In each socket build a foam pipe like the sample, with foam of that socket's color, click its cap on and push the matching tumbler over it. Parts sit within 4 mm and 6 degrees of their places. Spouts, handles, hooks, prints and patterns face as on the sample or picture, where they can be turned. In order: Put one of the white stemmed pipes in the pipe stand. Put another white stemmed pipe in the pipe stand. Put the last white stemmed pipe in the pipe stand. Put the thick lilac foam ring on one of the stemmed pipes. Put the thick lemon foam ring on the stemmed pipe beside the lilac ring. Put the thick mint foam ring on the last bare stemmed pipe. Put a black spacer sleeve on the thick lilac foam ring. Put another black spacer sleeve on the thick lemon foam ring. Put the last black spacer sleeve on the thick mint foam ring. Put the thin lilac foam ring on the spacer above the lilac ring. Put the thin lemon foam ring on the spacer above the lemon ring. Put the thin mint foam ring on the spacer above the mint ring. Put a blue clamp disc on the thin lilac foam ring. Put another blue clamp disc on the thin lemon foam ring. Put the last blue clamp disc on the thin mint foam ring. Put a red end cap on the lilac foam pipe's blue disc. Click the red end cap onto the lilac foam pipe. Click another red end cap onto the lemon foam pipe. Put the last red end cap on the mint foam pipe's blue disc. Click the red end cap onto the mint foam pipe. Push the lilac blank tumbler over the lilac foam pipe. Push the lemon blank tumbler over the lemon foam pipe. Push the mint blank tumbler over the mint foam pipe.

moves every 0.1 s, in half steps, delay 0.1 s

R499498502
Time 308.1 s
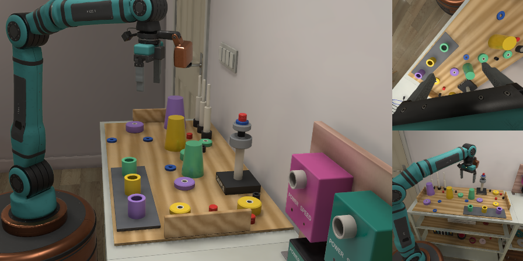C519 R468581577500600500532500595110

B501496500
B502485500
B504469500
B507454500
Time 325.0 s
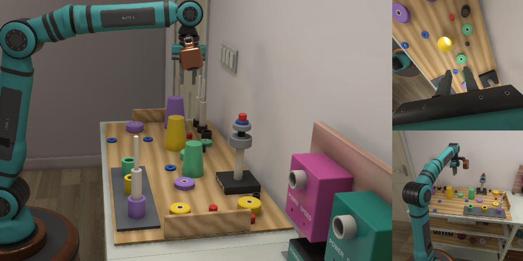C519 R497587620500600499600500500028

R533498644
R533498644
R533498644
R535500644
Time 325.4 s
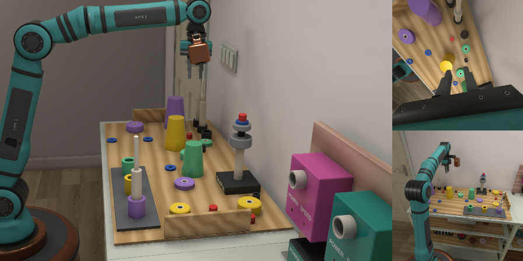C519 R503587644500600499600500500028

R535502642
R533504636
R525508613
R516512583
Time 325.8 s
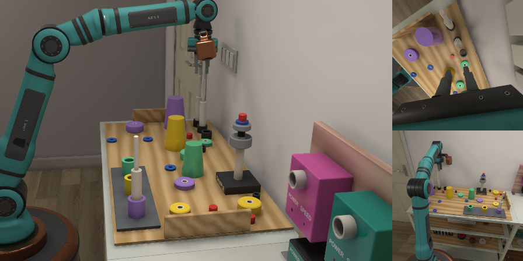C519 R509587667500600499600500500028

R508510545
hold
hold
hold
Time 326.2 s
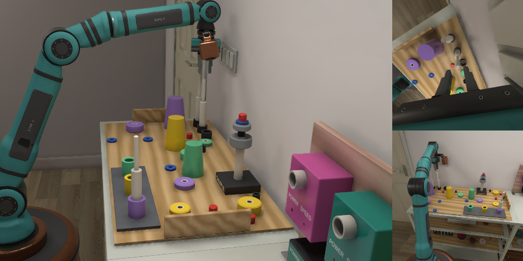C519 R512589678500600500600500500028

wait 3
R497496497
R496496495
hold
hold
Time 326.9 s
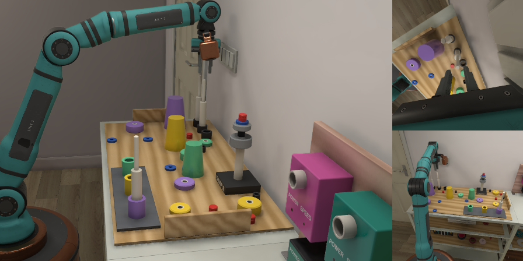C519 R512589677500600500600500500028

hold
R498516499
R498536499
R498564499
R498582499
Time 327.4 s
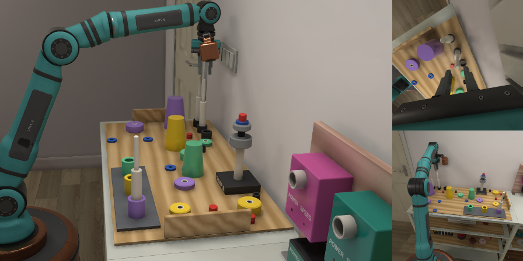C519 R512590677501600500600499500028

R498582499
R498570499
R496546499
R495526497
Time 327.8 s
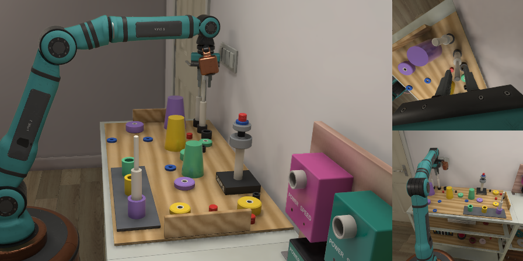C519 R512605677500600500600500500028

hold
R498502499
hold
R498498499500500500478
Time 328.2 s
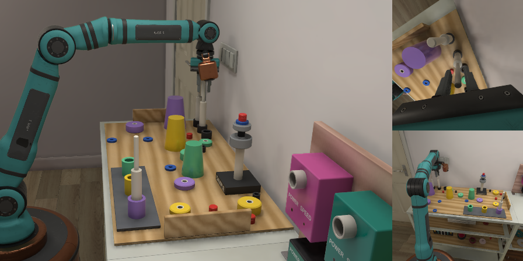C519 R512608677500600500600500500028

hold
hold
R498496499
hold
hold
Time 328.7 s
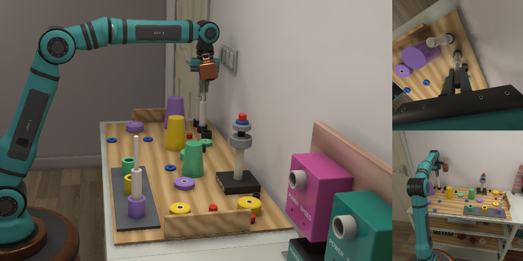C519 R512608677500600500600500500011

R498470499
R498440499500502500500
R496400493
R491376484
R483368459
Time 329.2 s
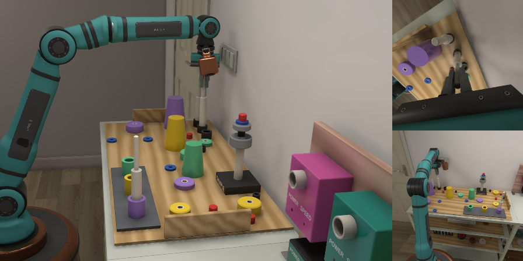C519 R512602677500600500600500499011

R473376431
R463398402
R455418382
R452438370
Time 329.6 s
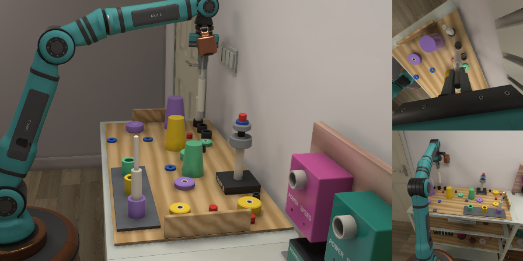C519 R509582668500600500600500499011

R450454364
R450464362
R447474359
R447478359
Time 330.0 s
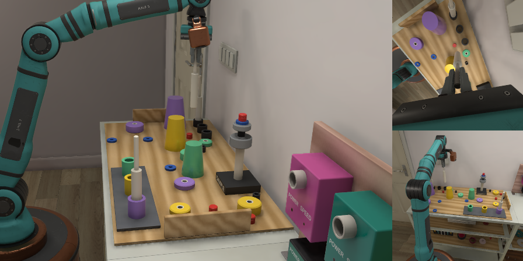C519 R501574647500600500600500499011

R446484357
R446488357
R446492357
R446496357
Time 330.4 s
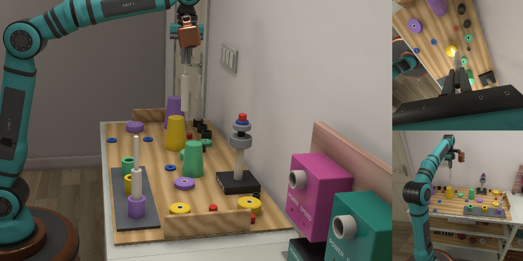C519 R493571624500600500600500499011

R446498357
R446500357
R446502357
R446504357
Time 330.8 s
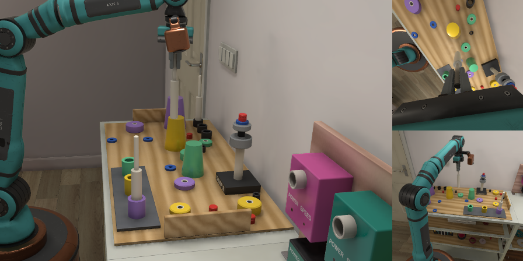C519 R485571602500600501600500499011

R448506357
R448508357
R449512358
R449516358
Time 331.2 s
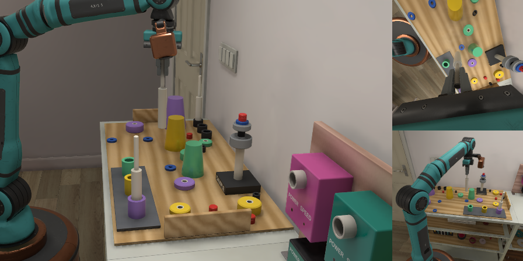C519 R478572582500600501600500499011

R449520358
R449528360
R450536362
R452552370
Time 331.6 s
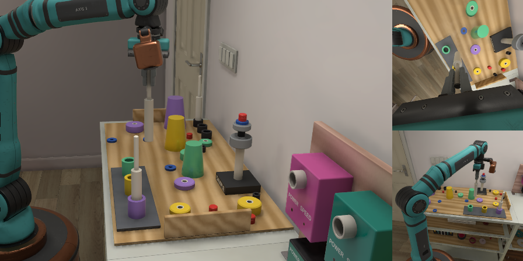C519 R469576556500600501600500499011

R456564384
R469570417
R480564449
R492544479
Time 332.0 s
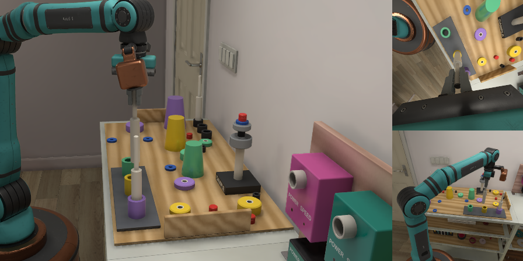C519 R462585536500600501600500499011

hold
R498506501
hold
hold
